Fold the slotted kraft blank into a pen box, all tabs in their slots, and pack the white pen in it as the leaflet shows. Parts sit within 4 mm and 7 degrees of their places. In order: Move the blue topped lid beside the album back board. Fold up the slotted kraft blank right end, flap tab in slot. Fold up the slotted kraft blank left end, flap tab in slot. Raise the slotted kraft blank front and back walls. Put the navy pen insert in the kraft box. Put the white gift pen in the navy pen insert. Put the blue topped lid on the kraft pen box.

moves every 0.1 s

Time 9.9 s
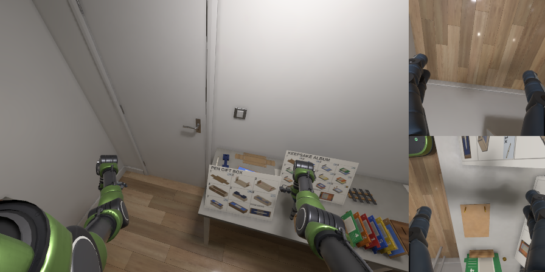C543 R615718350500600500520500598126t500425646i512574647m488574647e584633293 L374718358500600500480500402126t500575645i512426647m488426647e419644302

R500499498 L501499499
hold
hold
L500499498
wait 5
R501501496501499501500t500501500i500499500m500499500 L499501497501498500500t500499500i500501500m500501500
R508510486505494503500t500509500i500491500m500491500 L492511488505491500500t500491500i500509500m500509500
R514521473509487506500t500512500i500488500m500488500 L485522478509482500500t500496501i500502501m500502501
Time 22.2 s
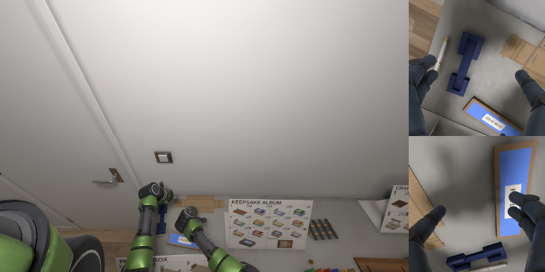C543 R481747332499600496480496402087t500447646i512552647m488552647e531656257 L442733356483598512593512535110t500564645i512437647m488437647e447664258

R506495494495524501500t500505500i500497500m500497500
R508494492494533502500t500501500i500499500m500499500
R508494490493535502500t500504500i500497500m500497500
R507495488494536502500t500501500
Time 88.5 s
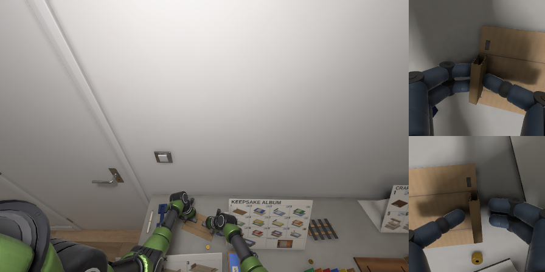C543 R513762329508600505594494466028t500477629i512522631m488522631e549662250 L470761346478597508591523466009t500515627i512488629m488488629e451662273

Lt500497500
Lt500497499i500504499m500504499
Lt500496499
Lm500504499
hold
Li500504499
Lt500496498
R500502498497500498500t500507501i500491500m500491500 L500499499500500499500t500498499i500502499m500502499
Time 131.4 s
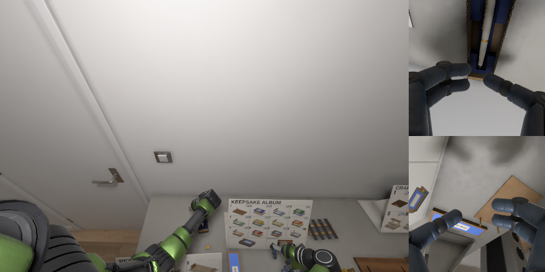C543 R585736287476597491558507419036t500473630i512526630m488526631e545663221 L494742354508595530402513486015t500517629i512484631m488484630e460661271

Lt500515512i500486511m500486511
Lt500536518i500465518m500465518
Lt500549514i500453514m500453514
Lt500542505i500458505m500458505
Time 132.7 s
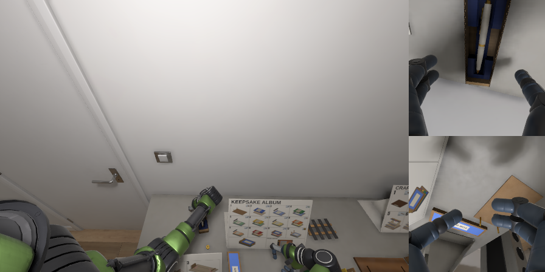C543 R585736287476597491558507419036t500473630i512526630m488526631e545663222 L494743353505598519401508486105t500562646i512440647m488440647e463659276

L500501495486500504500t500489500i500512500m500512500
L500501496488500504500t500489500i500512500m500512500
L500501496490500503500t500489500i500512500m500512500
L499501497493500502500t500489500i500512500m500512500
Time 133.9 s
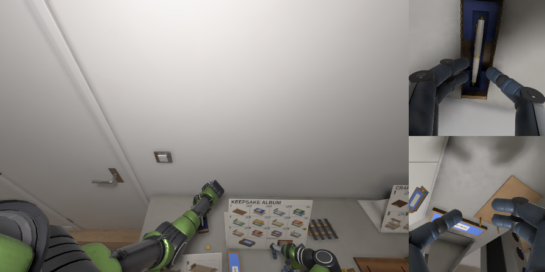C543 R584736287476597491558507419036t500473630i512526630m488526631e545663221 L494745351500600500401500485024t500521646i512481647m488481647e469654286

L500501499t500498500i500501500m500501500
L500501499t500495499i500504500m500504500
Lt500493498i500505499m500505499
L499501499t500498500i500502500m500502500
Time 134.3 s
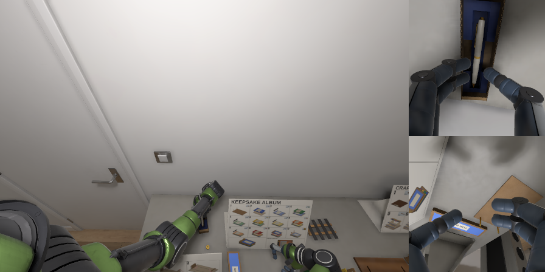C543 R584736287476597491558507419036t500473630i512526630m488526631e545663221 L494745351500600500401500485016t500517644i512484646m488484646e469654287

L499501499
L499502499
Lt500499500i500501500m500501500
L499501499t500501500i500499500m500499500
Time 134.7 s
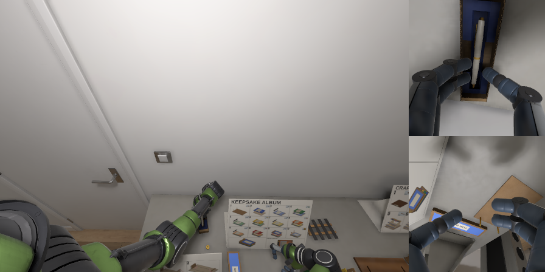C543 R584736287476597491558507419036t500473630i512526630m488526631e545663221 L494746351500600500401500485015t500517645i512484646m488484646e469654287

L500501500t500498500i500502500m500502500
L500501500t500500501i500500501m500500501
L500501500
L499501499i500499500
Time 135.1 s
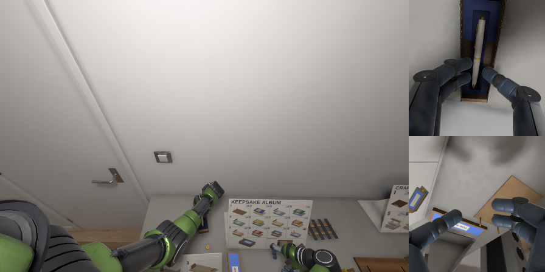C543 R584736287476597491558507419036t500473630i512526630m488526631e545663221 L494747351500600500401500485015t500516646i512485647m488485647e470654287

hold
hold
hold
L500499496499508500500t500504500i500497500m500497500
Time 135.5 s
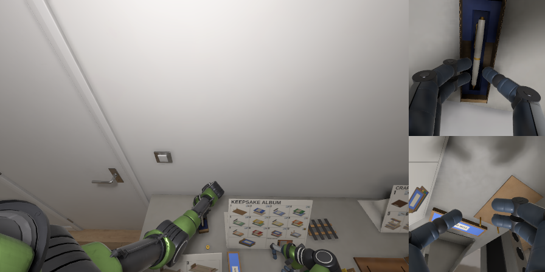C543 R584736287476597491558507419036t500473630i512526630m488526631e545663221 L494747351500600500401500486015t500517646i512484647m488484647e470654287

L500500494499516500500t500512500i500488500m500488500
L501500492499522501500t500520499i500480500m500480499
L501500491499523501500t500525499i500475500m500475499
L501500491499523501500t500520500i500479500m500479500
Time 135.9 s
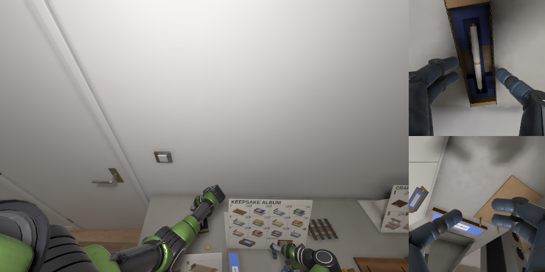C543 R584736287476597491558507419036t500473630i512526630m488526631e545663221 L495747348499600498401499511059t500539645i512463647m488463647e468656283

L501500491498523500500
L500500491498523500500
L500500491498523500500t500502500
L500500491499524501500
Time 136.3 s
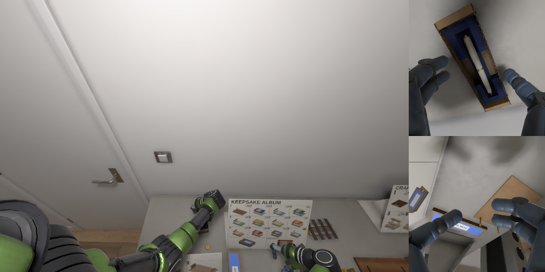C543 R584736287476597491558507419036t500473630i512526630m488526631e545663221 L495747345498600496407499538076t500547646i512454647m488454647e465658277

L501500492499524501500
L501500491499523501500
L501500492499523500500
L501501491499523500500
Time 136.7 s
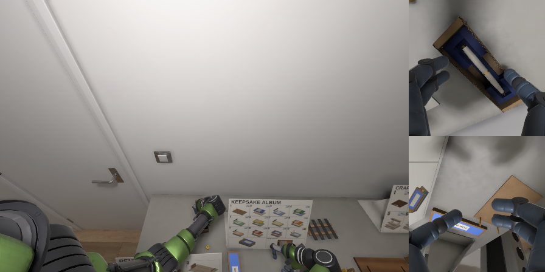C543 R584736287476597491558507419036t500473630i512526630m488526631e545663221 L496747343495600496422499562076t500547646i512454647m488454647e462660272

L501500491499523500500
L501501491498523501500
L501500491498523501500
L501500492498524500500
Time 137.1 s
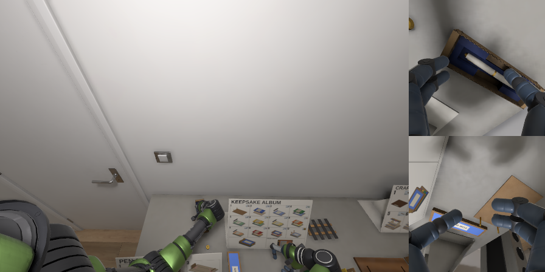C543 R585736287476597491558507419036t500473630i512526630m488526631e545663222 L496748340493600495442500582076t500547646i512454647m488454647e459662267

L501500491499524500500
L500500491499523500500
L501500491499523500500
L501500491498523500500
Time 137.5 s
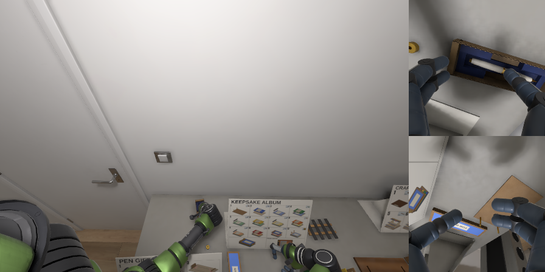C543 R585736287476597491558507419036t500473630i512526630m488526631e545663222 L497748337491600495468502595076t500547646i512454647m488454647e455663262

L501500492499522501500
L500500494499515500500
L499500497500508500500
hold
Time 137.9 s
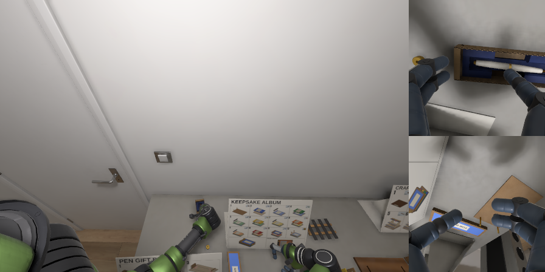C543 R585736287476597491558507419036t500473630i512526630m488526631e545663222 L497748336490599496484502599076t500547646i512454647m488454647e452663258

hold
hold
L500505498499499498500
L500511497498499497500
L499513497
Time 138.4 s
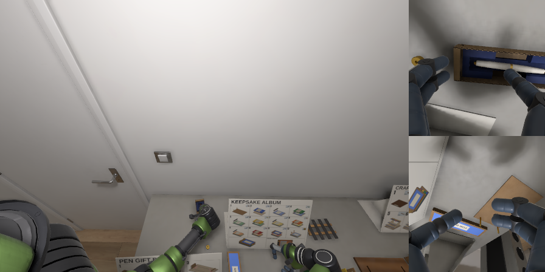C543 R585736287476597491558507419036t500473630i512526630m488526631e545663222 L497750335492600495484504599076t500547646i512454647m488454647e452663259

L499510498
L499507499500500499500
L499505499
L500503499
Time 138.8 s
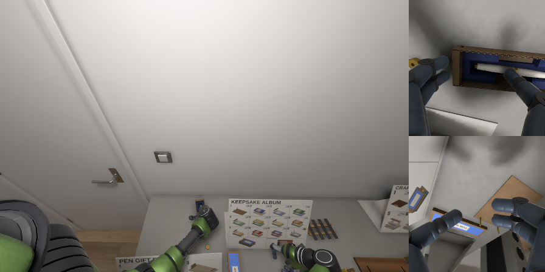C543 R585736287476597491558507419036t500473630i512526630m488526631e545663222 L497753335493600494484505599076t500547646i512454647m488454647e453663259

L500501499
hold
hold
Lt500498500i500501500m500501500
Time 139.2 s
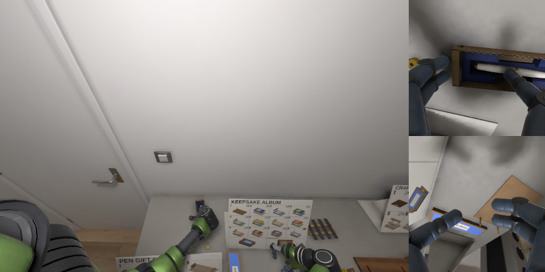C543 R585736287476597491558507419036t500473630i512526630m488526631e546663222 L497753335493600495484504599076t500547646i512454647m488454647e453663259

L499501498t500495500i500504500m500504500
L499501497t500491500i500507500m500506500
Lt500490499i500508499m500507499
Lt500501500i500499500m500499500
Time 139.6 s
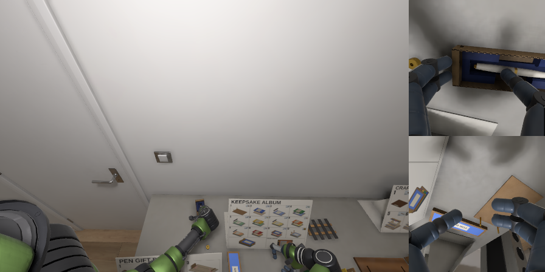C543 R585736287476597491558507419036t500473630i512526630m488526631e546663222 L497753335493600495484504599065t500541645i512459647m488458647e453663259

Lt500505500i500496500m500497500
Lt500508500
Li500498500
Lt500505500
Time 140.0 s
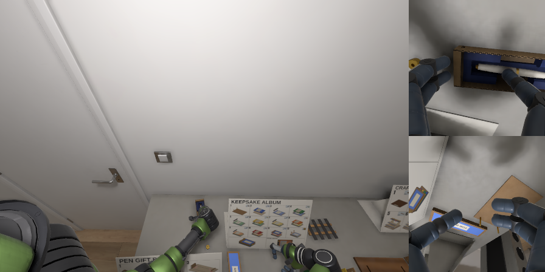C543 R585736287476597491558507419036t500473630i512526630m488526631e546663222 L497753335493600495484504599072t500545645i512456647m488456647e453663259

L500500499
L500497498t500491501i500508500m500508500
L500492497t500488501i500512500m500512500
L499486498500497499500t500488500i500512500m500512500
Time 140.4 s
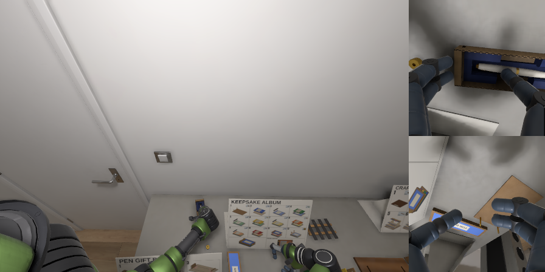C543 R585736287476597491558507419036t500473630i512526630m488526631e546663222 L497752334493600494484504599062t500540646i512461647m488461647e452663258

L498483500500493498500t500488500i500512500m500512500
L496486504499485497500t500498500i500501500m500502500
L494491507498477496500t500495499i500504499m500504499
L493495511498469494500t500494500i500505500m500505500
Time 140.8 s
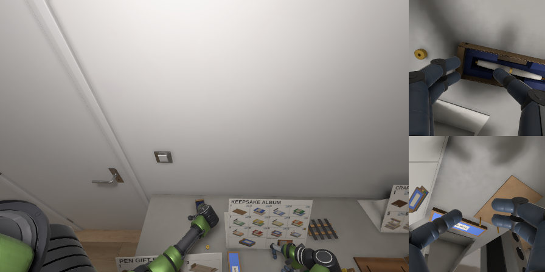C543 R585736287476597491558507419036t500473630i512526630m488526631e546663222 L496748336497600493469506595045t500532646i512469647m488470647e452664259

L492498512498465493500t500495500i500505500
L492498513498464493500t500496500i500504500m500504500
L491499513498464493500t500497499m500503499
L491499512498464493500t500499500m500501500
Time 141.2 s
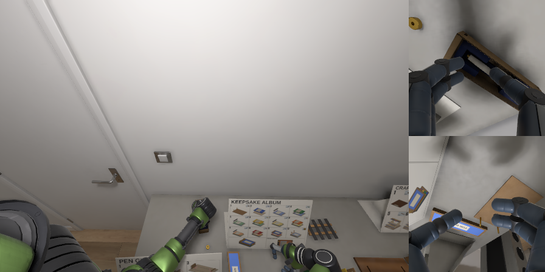C543 R585736287476597491558507419036t500473630i512526630m488526631e545663221 L494747340510599492434513574034t500526645i512475646m488475647e454663263

L491499512498463493500
L492499512497463493500
L492499512497463493500
L492499512497464493500
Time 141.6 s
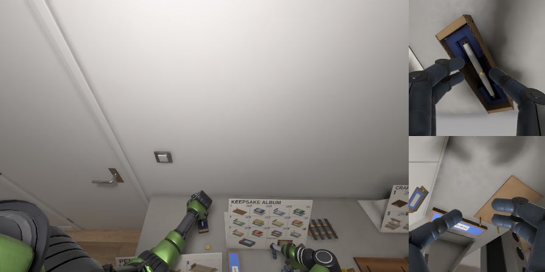C543 R585736287476597491558507419036t500473630i512526630m488526631e545663222 L491747344522598496410522537034t500526646i512475646m488475647e456662268

L492499512498464494500
L492501511498467494500
L493504509498471495500
L495510506498479496500
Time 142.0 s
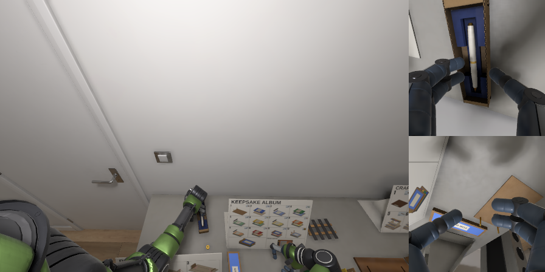C543 R585736287476597491558507419036t500473630i512526630m488526631e545663221 L489747349529596504404529498034t500526646i512475646m488475647e456661272

L497515503499488498500
L499517501500495499500
L499516500
L499512499
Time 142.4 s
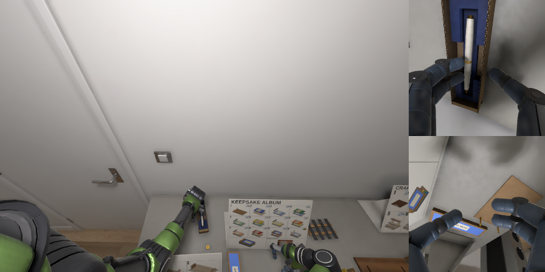C543 R585736287476597491558507419036t500473630i512526630m488526631e545663221 L488753350530595506406531488034t500526646i512475646m488475647e457660275

L500508499
L500505499
hold
hold
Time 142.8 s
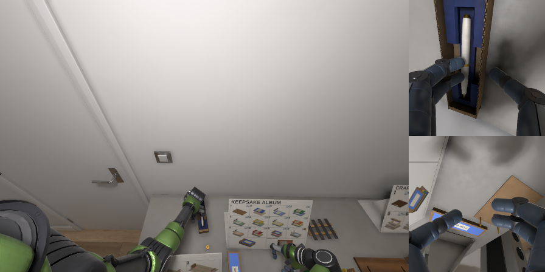C543 R585736287476597491558507419036t500473630i512526630m488526631e545663221 L488756350531595506406531488034t500526646i512475646m488475647e457660277

hold
L499500499
L499501499
hold
L500500498
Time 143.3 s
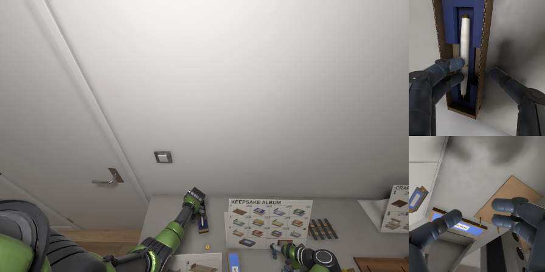C543 R585736287476597491558507419036t500473630i512526630m488526631e545663221 L488756350531595506406531488034t500526646i512475646m488475647e457660277

L500500497
L500500497
hold
Li500501501
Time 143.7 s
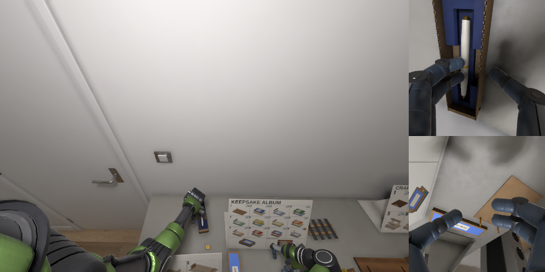C543 R585736287476597491558507419036t500473630i512526630m488526631e545663221 L488756349531595506406531488034t500526646i512475646m488475647e457660276

hold
hold
Li500501500m500501499
hold
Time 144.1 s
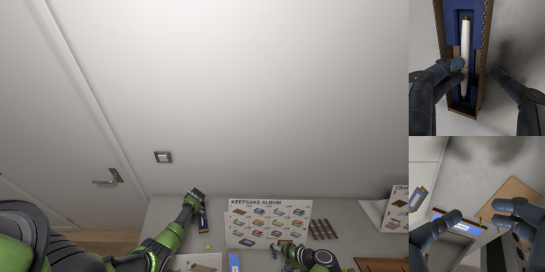C543 R585736287476597491558507419036t500473630i512526630m488526631e545663221 L488756349531595506406531488033t500526646i512475647m488476646e457660276

L499501499
hold
L500501498
L500501497i500501499
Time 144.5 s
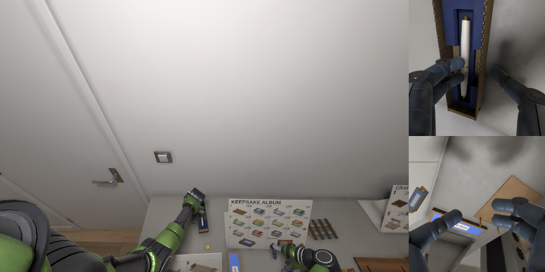C543 R585736287476597491558507419036t500473630i512526630m488526631e545663222 L488756349531595506406531488033t500526646i512475647m488476646e457660276

L500501496
L500501496m500500501
Li500501500
hold
hold
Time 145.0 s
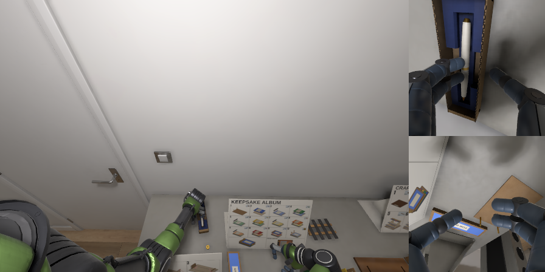C543 R585736287476597491558507419036t500473630i512526630m488526631e545663221 L489756348531595506406531488034t500526646i512475646m488475647e457660275

L500500498
L501499498
L501498498m500501500
L501496499
L500489499
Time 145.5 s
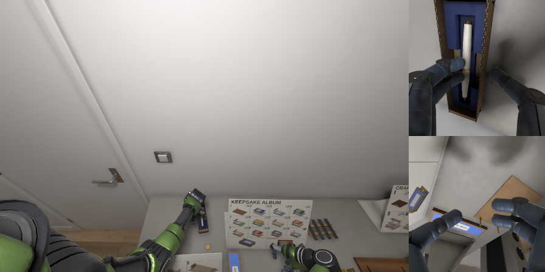C543 R585736287476597491558507419036t500473630i512526630m488526631e545663221 L489755348530595506406531488033t500526646i512476646m488476647e457660275

L500482500
L500478499i500499500
L499478499
L499484499
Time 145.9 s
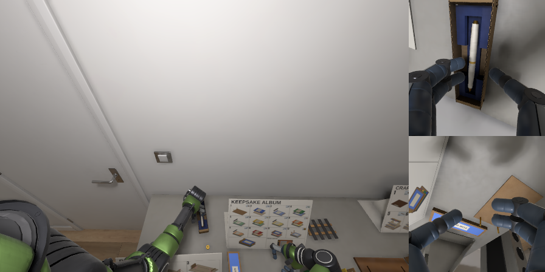C543 R585736287476597491558507419036t500473630i512526630m488526631e545663221 L489748348530595506406531488033t500526646i512476646m488476647e456661272

hold
hold
hold
L507496483497503502500t500504500i500496500m500495500
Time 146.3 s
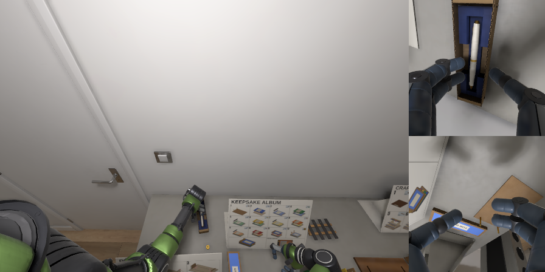C543 R585736287476597491558507419036t500473630i512526630m488526631e545663221 L489747348530595506406531488033t500526646i512475646m488476647e456661272

L515493466494507504500t500512500i500488500m500487500
L521491452492509506500t500520500i500480500m500479500
L523490448492509506500t500520500i500479500m500479500
L524491446492509506500
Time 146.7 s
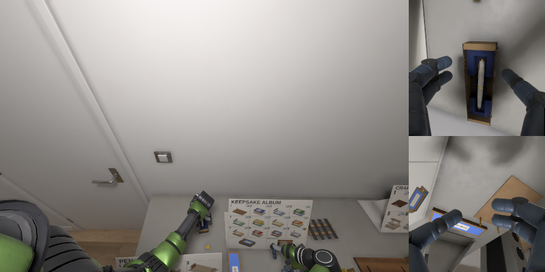C543 R585736287476597491558507419036t500473630i512526630m488526631e545663222 L496744332524597495403524495074t500546646i512455647m488455647e456662266

L526492446492508506500
L528494447492507506500
L532496449492505505500
L537501454492504504500t500501500
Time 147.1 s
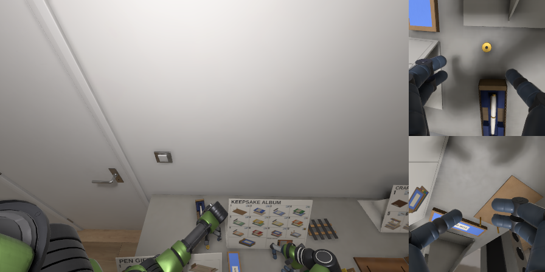C543 R585736287476597491558507419036t500473630i512526630m488526631e546663222 L506743314516598485401516501082t500550646i512451646m488451647e456663262

L542505459493503504500
L547507464495502505500
L549508465498501505500
L547507463501501506500
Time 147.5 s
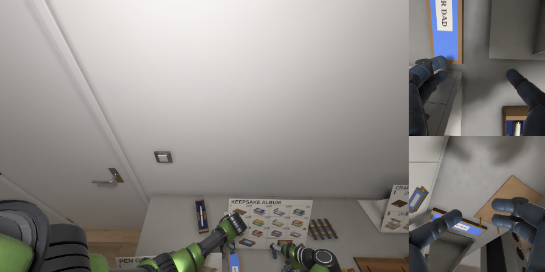C543 R585736287476597491558507419036t500473630i512526630m488526631e545663222 L522745301509598480401510503083t500550646i512451646m488451647e465661265

L543506459505500506500
L535503455508499506500
L527502454511497505500
L519501457512496504500
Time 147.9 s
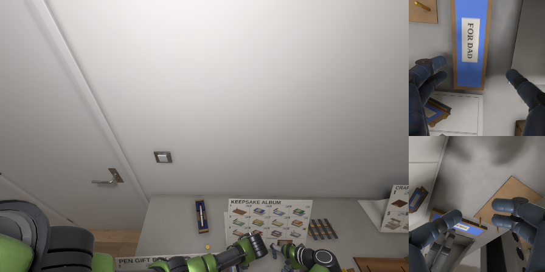C543 R584736287476597491558507419036t500473630i512526630m488526631e545663222 L534747286502600491400502502083t500550646i512451646m488451647e475659264

L513500462512496502500
L507499475508497501500
hold
hold
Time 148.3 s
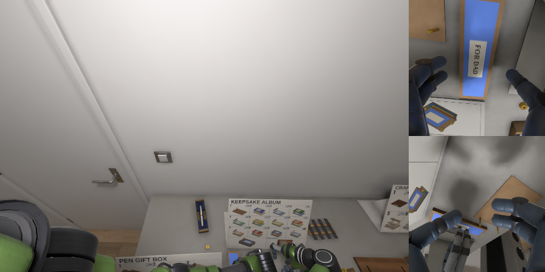C543 R584736287476597491558507419036t500473630i512526630m488526631e545663222 L537747279500600500400500498083t500550646i512451646m488451647e477659260

L499500499
hold
hold
hold
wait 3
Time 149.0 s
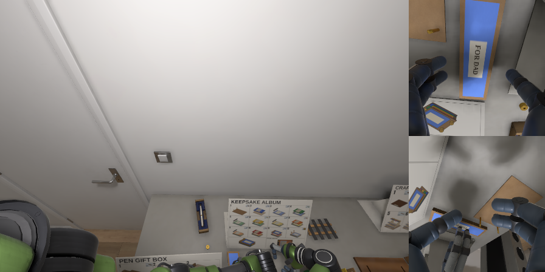C543 R584736287476597491558507419036t500473630i512526630m488526631e545663222 L537747279500600500400500498083t500550646i512451646m488451647e477659260

L499510499t500496500i500504500m500504500
L499519500
L499524500501500501500t500501500i500501500m500499500
L499523501t500496500i500504500m500502500
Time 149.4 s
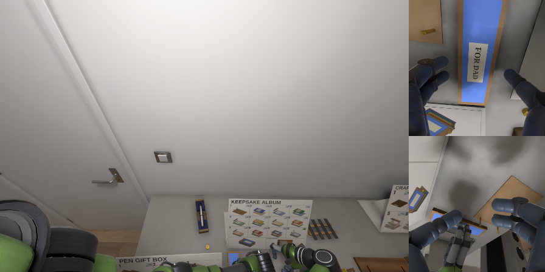C543 R584736287476597491558507419036t500473630i512526630m488526631e545663222 L537752279500600500400500498077t500548646i512454646m488453647e480658260

L499519500t500498500i500501500
L499515500t500496500i500503500
Lt500500499i500500501
Lt500501500i500500501
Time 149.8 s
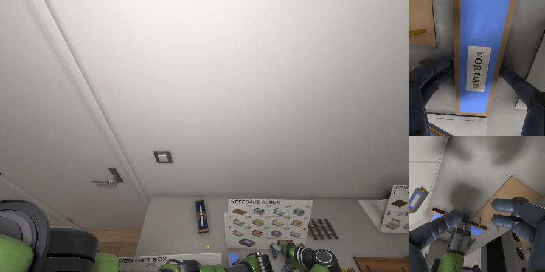C543 R584736287476597491558507419036t500473630i512526630m488526631e545663222 L537758279499600500400499498073t500545646i512456647m488455647e484656261

Lt500501500i500499500
L499500499
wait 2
Lt500492500i500508500m500508500
Lt500488500i500512500m500512500
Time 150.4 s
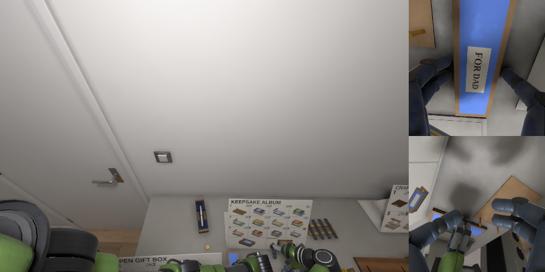C543 R584736287476597491558507419036t500473630i512526630m488526631e545663222 L537758279499600500400499498067t500542646i512458647m488458647e485655262

Lt500488500i500512500m500511500
Lt500499500i500501500m500500499
Lt500497499i500501499m500501499
Lt500493499i500504499m500504499
Lt500491498i500506499m500507499
Lt500492499
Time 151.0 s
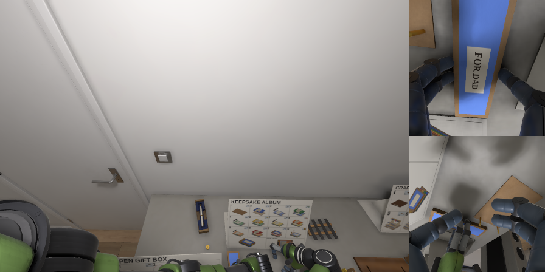C543 R584736287476597491558507419036t500473630i512526630m488526631e545663222 L537758279499600500400499498059t500538645i512462646m488462646e485655262

Lt500491499i500509499m500509499
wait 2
L499495499
L499490499500500499500
L499483500500499498500
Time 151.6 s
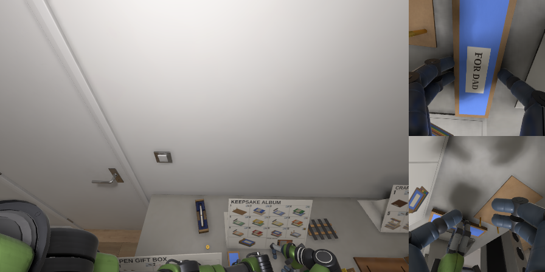C543 R584736287476597491558507419036t500473630i512526630m488526631e545663222 L537757279500600500400500498058t500537645i512462646m488462646e483656261

L500479501500496497500
L503474502500488493500
L505471504501481489500
L506469507502474486500
